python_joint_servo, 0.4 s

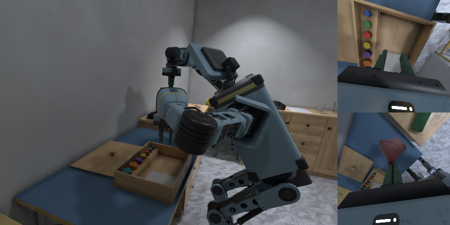R joints 164 12 -98 75 127 -101 102, 492 -38 350, 1 -1 -100, -62 -78 1, 3. L joints 137 72 -89 132 102 -97 -28, 384 305 143, 0 -1 -100, -100 0 0, 36. Torso joints 300. Base. Camera 141 978 462, 32 -91 -25, -94 -34 5
right.servo_j([2.861, 0.212, -1.718, 1.316, 2.219, -1.762, 1.780])
right.gripper.move(0.003)
left.servo_j([2.394, 1.249, -1.551, 2.303, 1.788, -1.694, -0.497])
left.gripper.move(0.036)
torso.move(0.300)
base.move(0.000, 0.000, 0.000)

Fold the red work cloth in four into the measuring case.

right.servo_j([2.861, 0.257, -1.706, 1.345, 2.208, -1.772, 2.083])
right.gripper.move(0.005)
left.servo_j([2.396, 1.248, -1.549, 2.303, 1.790, -1.696, -0.496])
torso.move(0.299)
